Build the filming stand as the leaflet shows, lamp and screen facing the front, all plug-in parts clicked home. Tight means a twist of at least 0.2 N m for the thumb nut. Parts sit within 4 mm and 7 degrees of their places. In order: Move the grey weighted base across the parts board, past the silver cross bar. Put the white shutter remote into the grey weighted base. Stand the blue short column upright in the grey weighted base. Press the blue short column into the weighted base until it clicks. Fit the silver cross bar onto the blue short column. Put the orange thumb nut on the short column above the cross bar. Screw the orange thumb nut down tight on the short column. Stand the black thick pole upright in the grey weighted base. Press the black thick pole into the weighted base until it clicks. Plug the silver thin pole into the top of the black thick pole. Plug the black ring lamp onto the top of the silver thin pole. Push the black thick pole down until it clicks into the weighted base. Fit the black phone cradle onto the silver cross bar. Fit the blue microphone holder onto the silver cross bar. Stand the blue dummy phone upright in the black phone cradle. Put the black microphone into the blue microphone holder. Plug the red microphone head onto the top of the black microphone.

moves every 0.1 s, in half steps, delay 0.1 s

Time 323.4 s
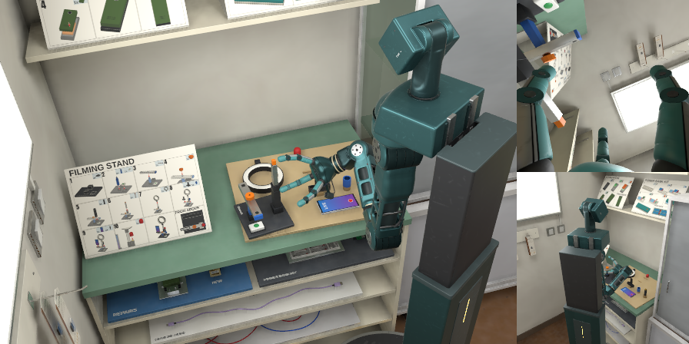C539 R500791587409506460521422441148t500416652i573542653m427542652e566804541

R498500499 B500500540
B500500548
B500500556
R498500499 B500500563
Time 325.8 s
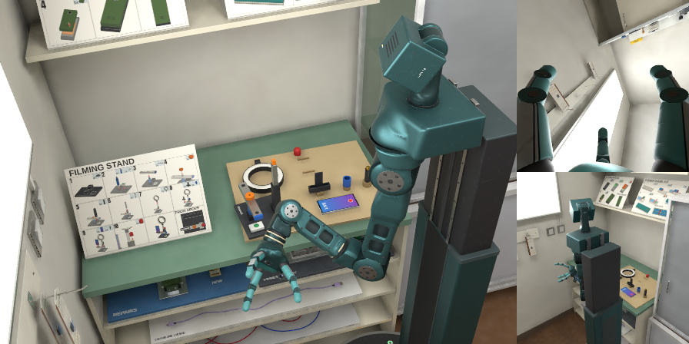C539 R481791483488506401562422488148t500416653i573542653m427542652e553804516

B524500500
B539500500
B551500500
B559500500
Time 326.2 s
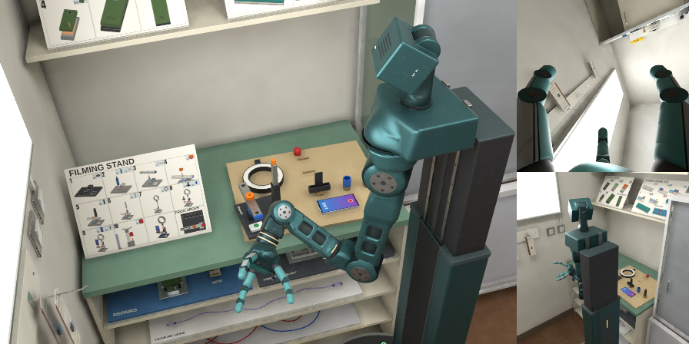C539 R474790481488506401562422488148t500416653i573542653m427542652e545804514

B562500500
B562500500
R504500502 B557500500
B548500500
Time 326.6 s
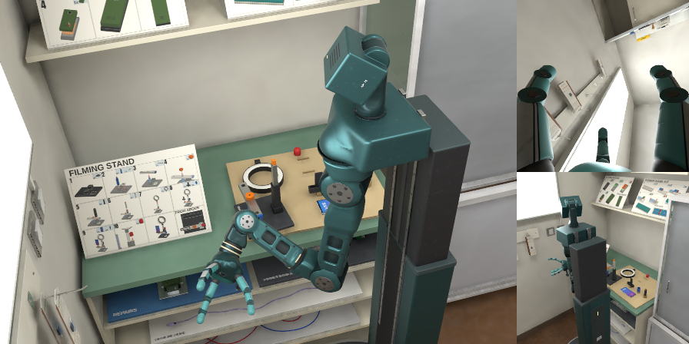C539 R448791474488506401561422488148t500416653i573542653m427542652e521804508

B534500500
B519500500
B506500497
B500500488
